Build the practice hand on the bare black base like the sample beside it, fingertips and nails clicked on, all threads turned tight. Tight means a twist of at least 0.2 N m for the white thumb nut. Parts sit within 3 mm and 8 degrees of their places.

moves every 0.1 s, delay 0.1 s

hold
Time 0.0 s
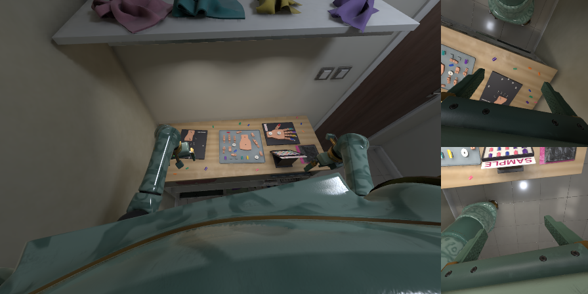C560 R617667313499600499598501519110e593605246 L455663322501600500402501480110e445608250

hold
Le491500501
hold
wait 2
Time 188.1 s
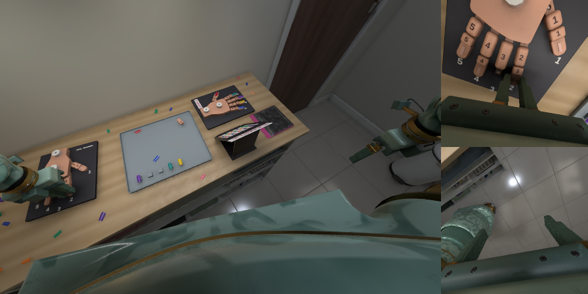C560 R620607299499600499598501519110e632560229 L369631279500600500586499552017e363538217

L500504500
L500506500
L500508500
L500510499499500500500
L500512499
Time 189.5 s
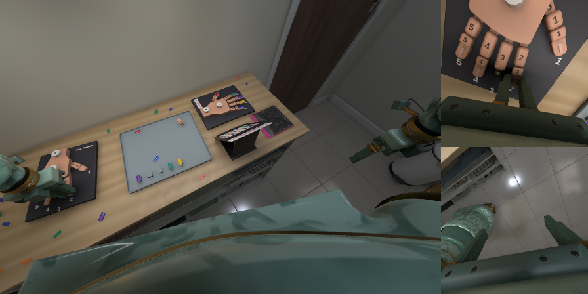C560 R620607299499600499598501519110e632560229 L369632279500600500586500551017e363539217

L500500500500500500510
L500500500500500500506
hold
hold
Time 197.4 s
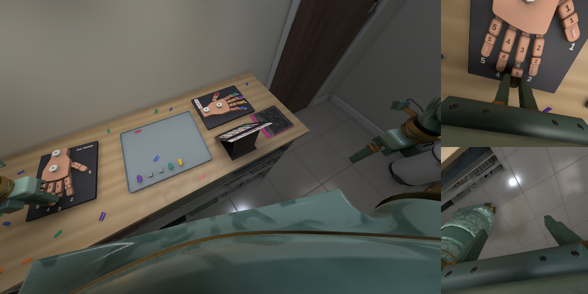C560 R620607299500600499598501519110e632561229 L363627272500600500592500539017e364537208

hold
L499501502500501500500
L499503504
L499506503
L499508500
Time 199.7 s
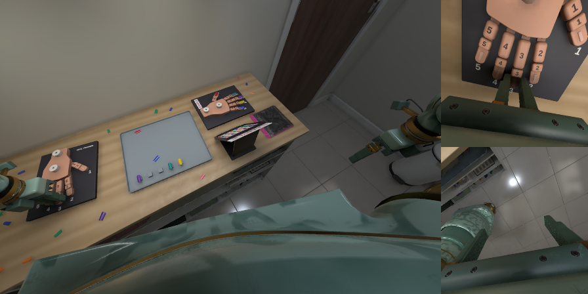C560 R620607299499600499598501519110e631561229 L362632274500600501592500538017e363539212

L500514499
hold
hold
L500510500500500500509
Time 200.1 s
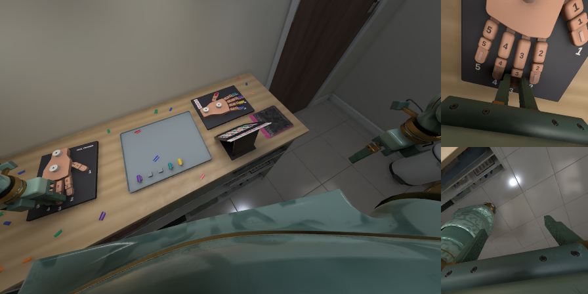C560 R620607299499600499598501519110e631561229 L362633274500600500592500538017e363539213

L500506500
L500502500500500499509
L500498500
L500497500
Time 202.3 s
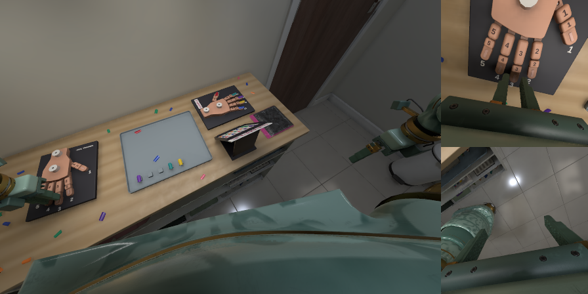C560 R620607299500600499598501519110e632561229 L362626273500600500592500538022e364537209

L509492502500494500512
L522493507500483500500
L537495512500472500500
L552497516500463500500
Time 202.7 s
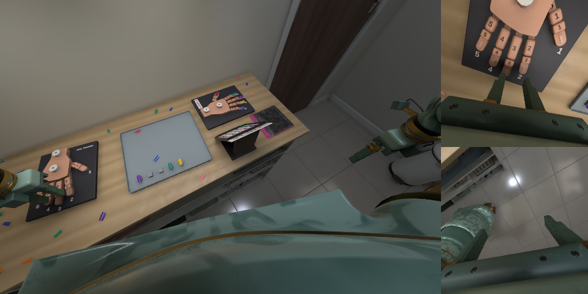C560 R620607299500600499598501519110e632561229 L369623275500600500584500554034e364537209

L561499518500456500500
L564500520500452500500e499504543
L565500520500451500500e501501550
L565499520500450500500e506501557
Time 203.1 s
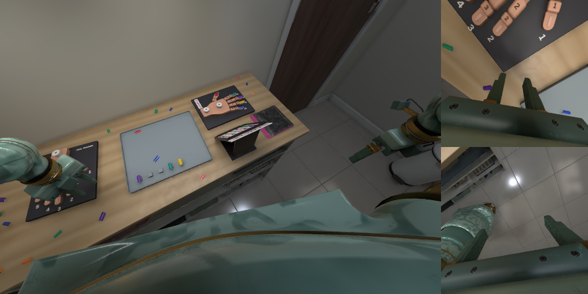C560 R620607299500600499598501519110e632560229 L398622284499600500527500596034e363539227

L564500519500452499500
L556505517500458499500
L546509513500465499500
L529509509501477500500
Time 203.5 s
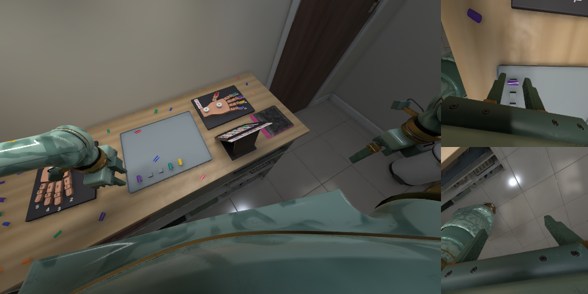C560 R620607299500600499598501519110e632560229 L420624290500600499472500596034e367540245

L515506504501488500500
L505504501500495499500
hold
L499501500
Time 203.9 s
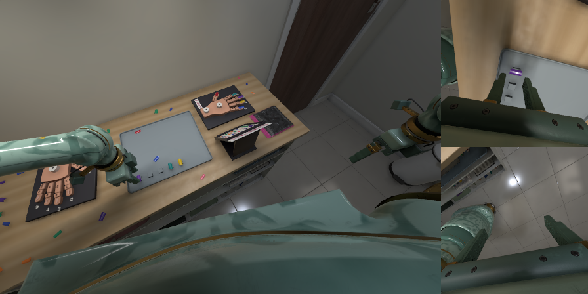C560 R620607299500600499598501519110e632560229 L426626292500600500456500590034e371543254

hold
hold
hold
L498503500500502500500
L497507500500504500500
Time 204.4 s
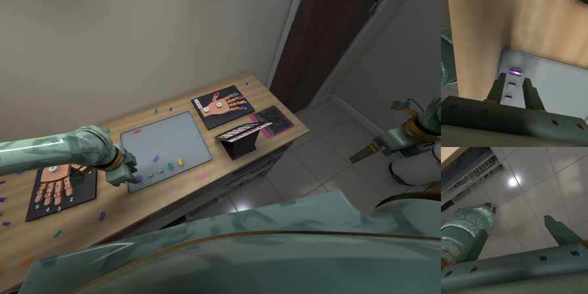C560 R620607299500600499598501519110e632560229 L426627292500600500457500590034e371543253

L498510499
L499511499
L499510500
L500508500
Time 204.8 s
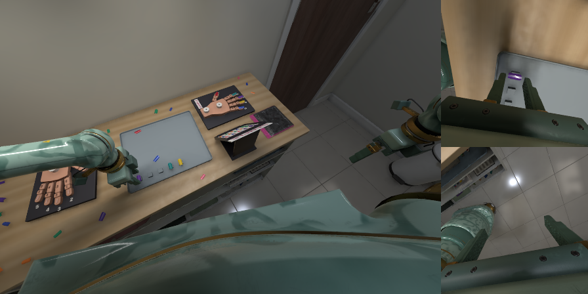C560 R620607299500600499598501519110e632560229 L425630292500600500460500592034e371545253

L500505500
L500503500
hold
L500500500500500500497
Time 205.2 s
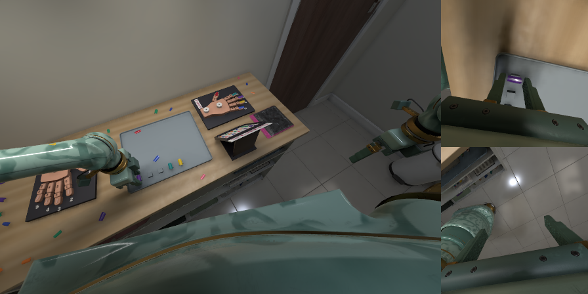C560 R620607299500600499598501519110e632560229 L425633292500600500460500591034e372546254

L500500500500500500496
L500500499500500500497
hold
L500499500500500500497
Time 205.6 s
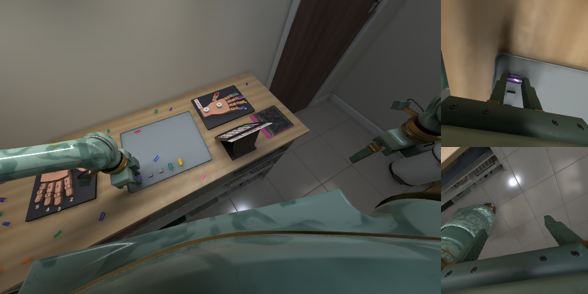C560 R620607299500600499598501519110e632560229 L425633292500600500460500592028e372546254

hold
L500498500
L500488499
L500478499
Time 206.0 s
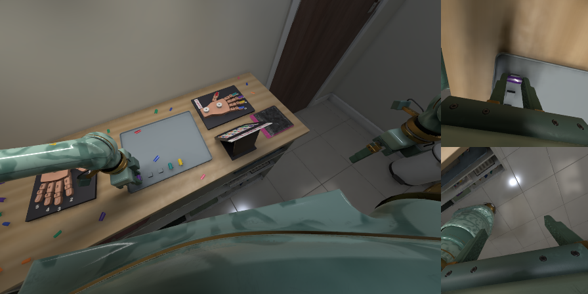C560 R620607299500600499598501519110e632560229 L425632292500600499460501592028e371545253

L497477499
L492482497
L479487493
L465490489
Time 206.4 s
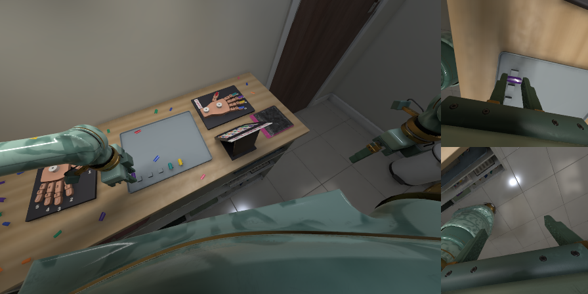C560 R620607299500600499598501519110e632560229 L424624291500600500460500592028e370542251

L451494484500501500500
L442498481
L438500479
L436500479500501501500
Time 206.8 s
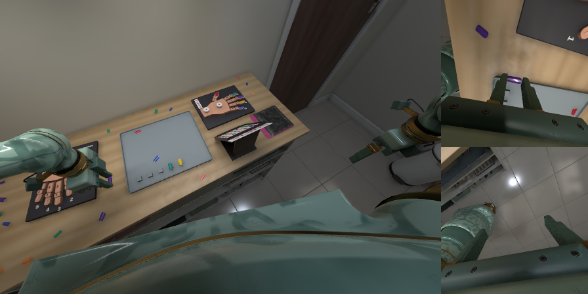C560 R620607299499600499598501519110e632561229 L404622285501600500461500592028e364539231

L437500479
L439501480
L447506482
L457511486
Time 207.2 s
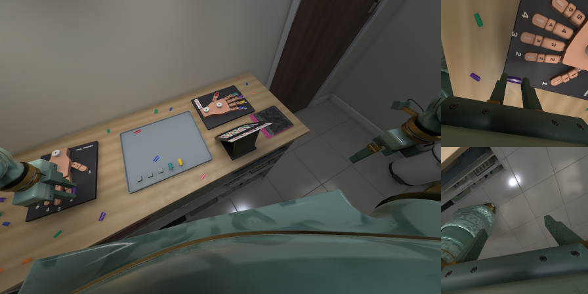C560 R620607299499600499598501519110e632561229 L378622277500600500461500592028e363538212

L473509491
L486504496500501501500
L495502498
hold
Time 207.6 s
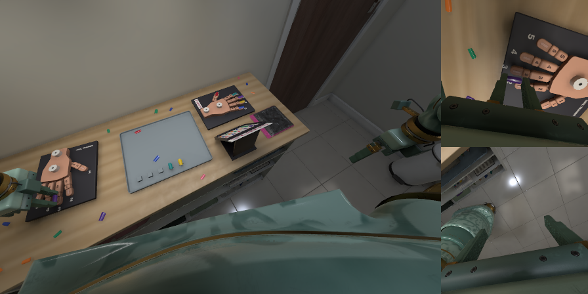C560 R620607299500600499598501519110e632560229 L364625273500600500462500593028e364537208

L500501500
hold
hold
hold
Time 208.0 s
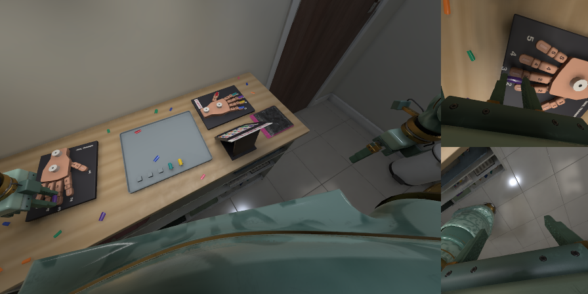C560 R620607299500600499598501519110e632560229 L364626273500600500462500593028e364537208

L498501498500499500500
L495503497
L496504497
L498504499
L500504500
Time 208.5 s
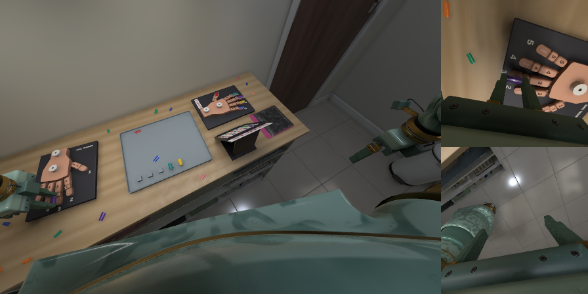C560 R620607299500600499598501519110e632560229 L363627272500600500461500592028e364537208

L500504500
L500503499
hold
L500501500
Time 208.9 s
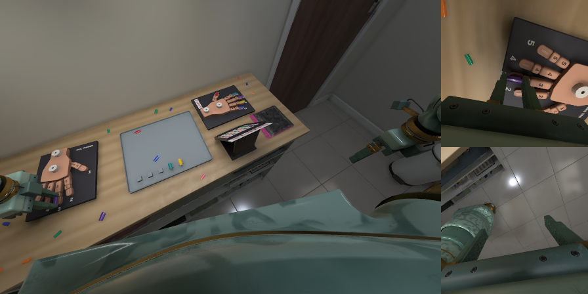C560 R620607299500600499598501519110e632560229 L363629272500600500461500592028e364538209

hold
hold
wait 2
L499499499
hold
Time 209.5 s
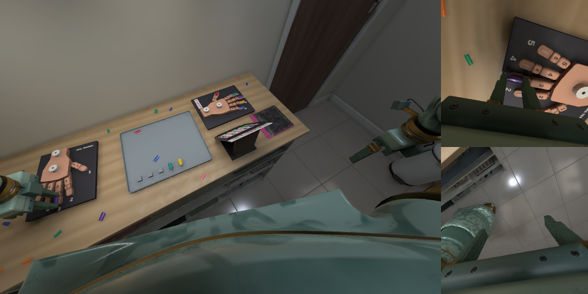C560 R620607299500600499598501519110e632560229 L363629272500600500461500592028e364538209

L500500500500500500503
hold
hold
L500497499
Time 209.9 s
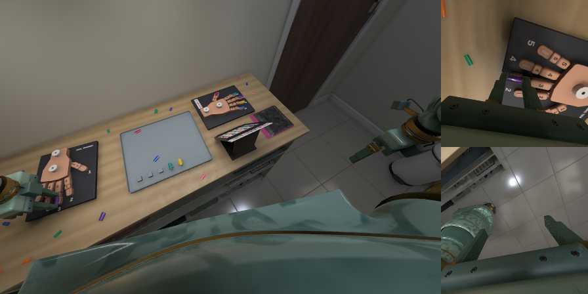C560 R620607299500600499598501519110e632560229 L363629272500600500461500592030e364538209

L500495499
hold
hold
hold
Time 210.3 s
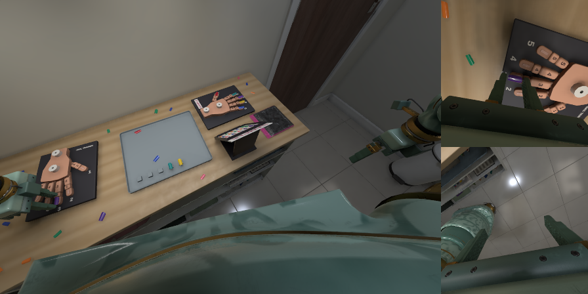C560 R620607299500600499598501519110e632560229 L363628272500600500461500592031e364537208

L500500500500500499469
hold
L500499500
hold
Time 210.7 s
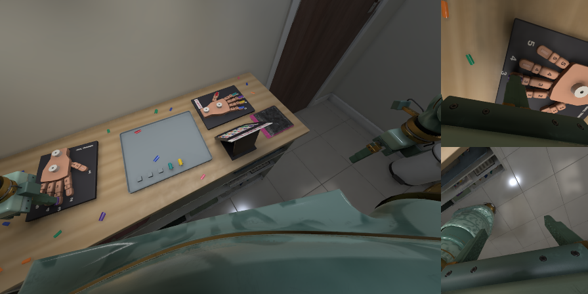C560 R620607299500600499598501519110e632560229 L363628272501600500461500592000e364537208

L500500500
L501502501
L501504501
L500504501
L500503500
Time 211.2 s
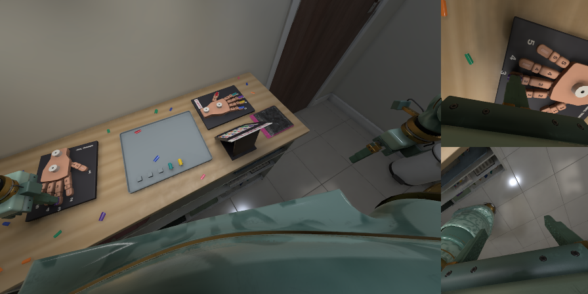C560 R620607299500600499598501519110e632560229 L363629272500600500461500592000e364538209

hold
hold
L500504500
L500506500
L500508499
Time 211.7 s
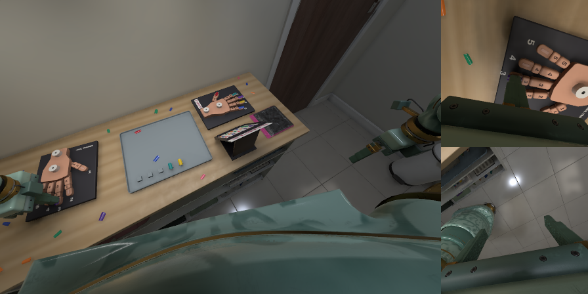C560 R620607299499600499598501519110e632561229 L363629272500600500461500592000e363538209

L500511499
L500512500
L500514500
hold
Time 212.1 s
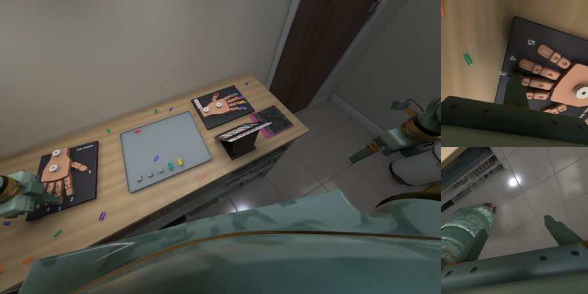C560 R620607299499600499598501519110e631561229 L362630273500600500461499592000e363538210

hold
L500509500
L500505500
L500502500
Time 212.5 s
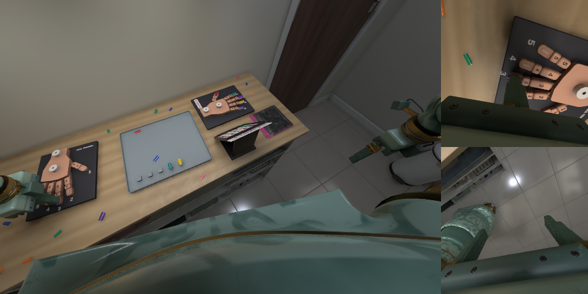C560 R620607299499600499598501519110e631561229 L362629272500600500461500592000e363538210

L500498500500500500500
L500492500
L500486501
L503486501
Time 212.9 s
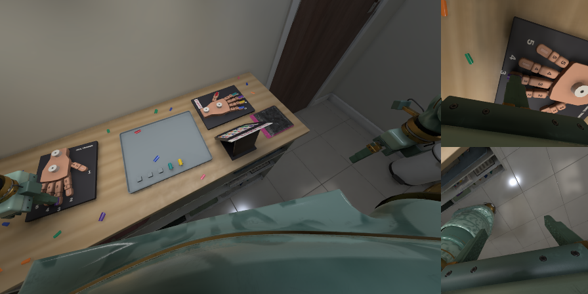C560 R620607299500600499598501519110e632560229 L363627272500600500461500592000e364538208

L509489503500500500534
L522492508
L536494514500499500500
L550497519
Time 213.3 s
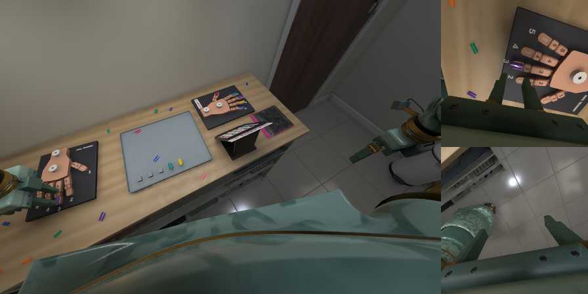C560 R620607299500600499598501519110e632560229 L372623276500600500460500592034e364537210

L559499522
L563500524500499500500
L564500524e502506550
L564500524500499499500
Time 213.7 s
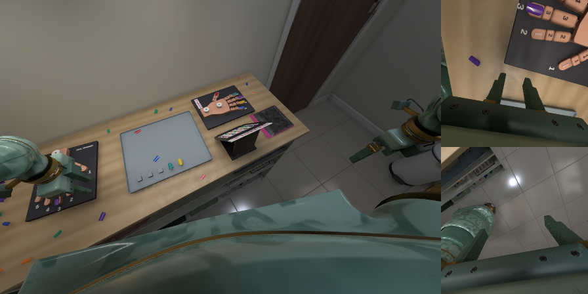C560 R620607299500600499598501519110e632560229 L398623285499600500459500591034e364540227

L564499524
L564500523500499499500
L564499524
L564500524501499500500
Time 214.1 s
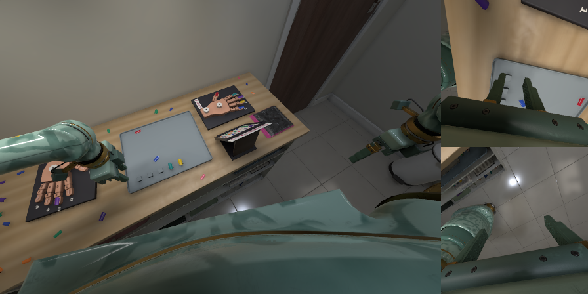C560 R620607299500600499598500519110e632560229 L425622295500600499459500591034e371544253

L562501523e536504559
L554507519500499499500
L544511516
L528509510
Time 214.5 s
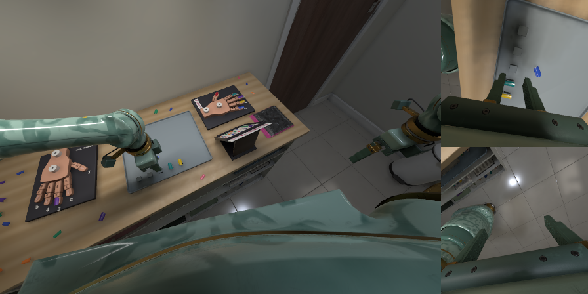C561 R620607299500600499598501519110e632560229 L449625303500600499457500590034e386547274

L514505505
L504502502
hold
L499501500
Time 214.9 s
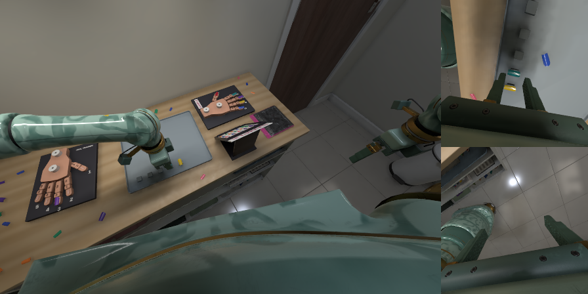C560 R620607299500600499598501519110e632560229 L452626304500600500457500590034e389548277

hold
hold
hold
L501504499
L501507498500501500500
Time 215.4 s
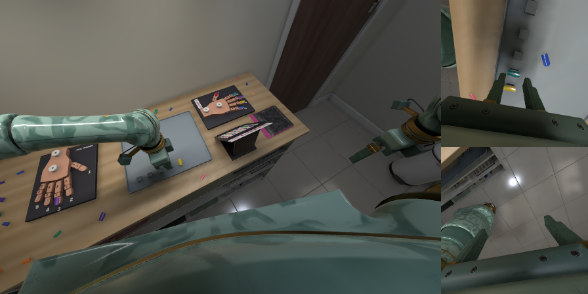C560 R620607299500600499598501519110e632560229 L452627304500600500457500590034e389549276

L500509498500502500500
L500510499
L500510499
L500508500
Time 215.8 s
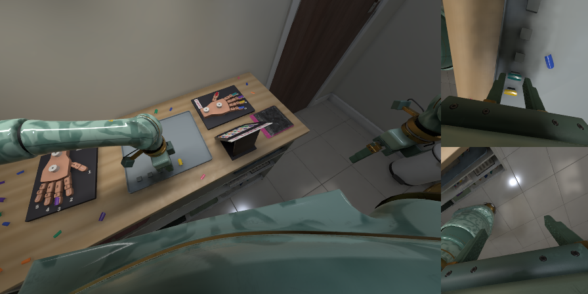C560 R620607299500600499598501519110e632560229 L453631304500600500459500591034e390552276

L500505500
L500503500
hold
L500500499500500500497
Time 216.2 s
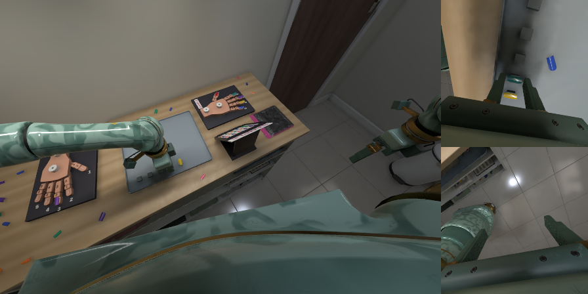C560 R620607299500600499598501519110e632560229 L453633304500600500459500591034e390552276

L500500499500500500496
hold
L500500500500500500497
hold
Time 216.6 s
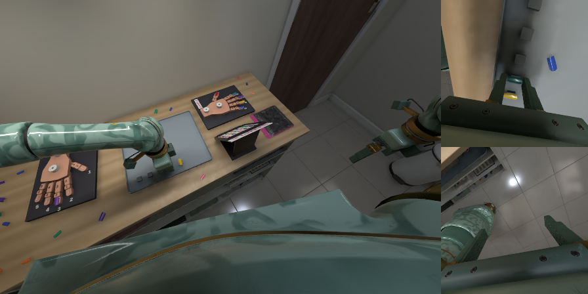C560 R620607299500600499598501519110e632560229 L453633304500600500459500591028e390553276

L500499500500500500497
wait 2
L500498500
L500488499
L499479499
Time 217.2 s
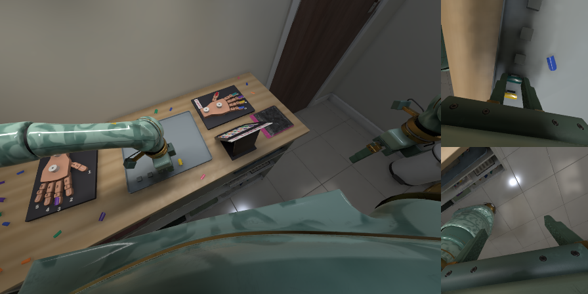C560 R620607299500600499598501519110e632560229 L453632304500600500459500591028e390551276

L497478499
L493483498
L482486494500499500500
L469488491
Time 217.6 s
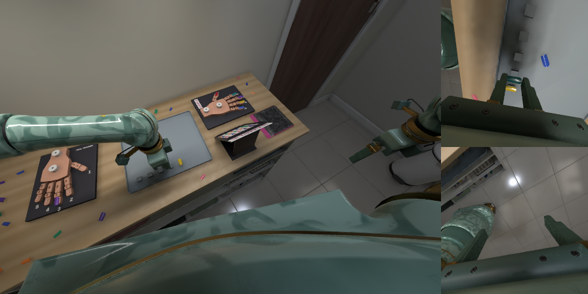C560 R620607299500600499598501519110e632560229 L451625303500600500459500591028e388547275

L455493486500498500500
L445498483500497500500
L441500481500497501500
L440500481500497501500
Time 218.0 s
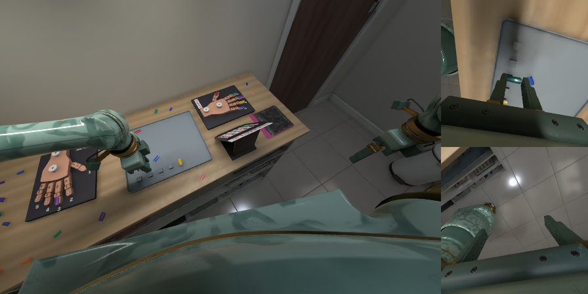C560 R620607299499600499598501519110e632560229 L430622297501600500456500590028e372543255

L440500481499497500500
L439500481499497500500
L439500481500497501500
L439500481500497501500
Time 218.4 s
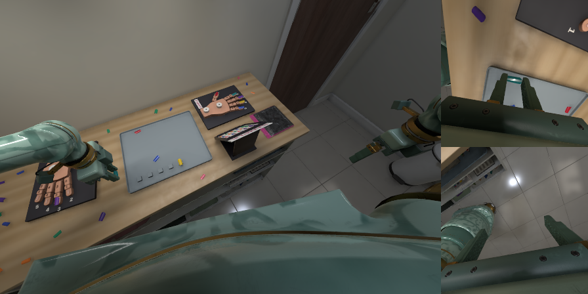C560 R620607299499600499598501519110e632560229 L408622291501600500452500588028e365541237

L440500481500497501500
L443502482500497500500
L451507484
L461511488500499501500
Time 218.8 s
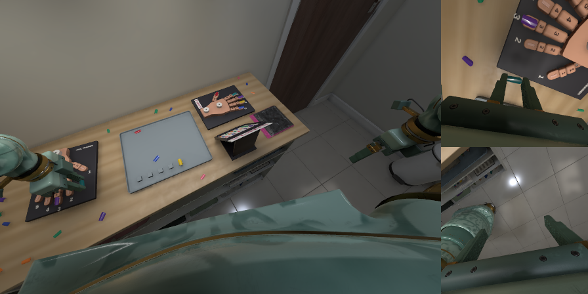C560 R620607299499600499598501519110e632560229 L382622283501600500448500586028e363539219

L476508493500499501500
L488504496
hold
L499501500
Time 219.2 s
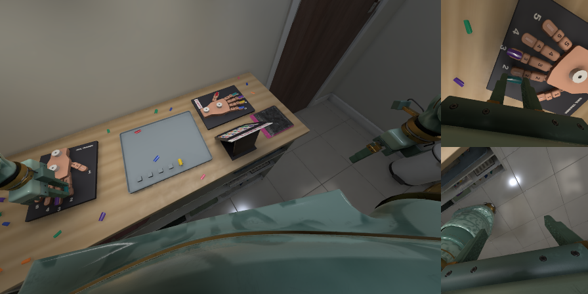C560 R620607299500600499598501519110e632560229 L370625280500600500447500585028e363539214

hold
hold
L501500500
hold
hold
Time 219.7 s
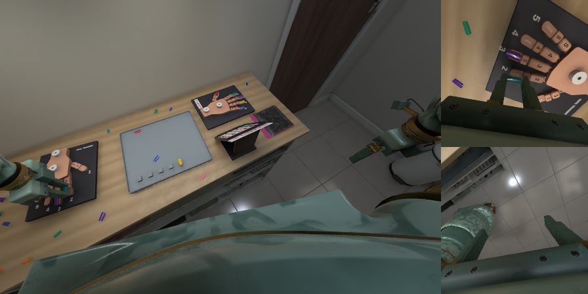C560 R620607299500600499598501519110e632560229 L370626280500600500447500585028e363539215

hold
L497501498
L495502497500501500500
L496503497
L498504499
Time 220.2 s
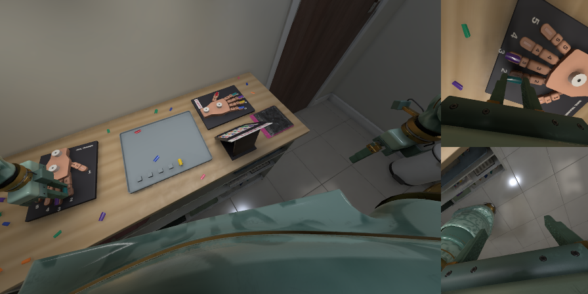C560 R620607299500600499598501519110e632560229 L369627279500600500448500585028e363539214

L500504499
L500504500
L500503500
L500502500
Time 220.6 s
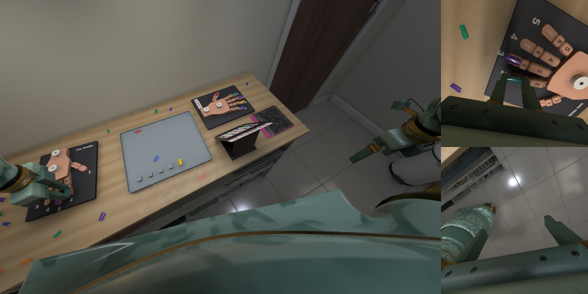C560 R620607299500600499598501519110e632560229 L369629279500600500448500585028e363539215

hold
hold
hold
L500500500500500500503
hold
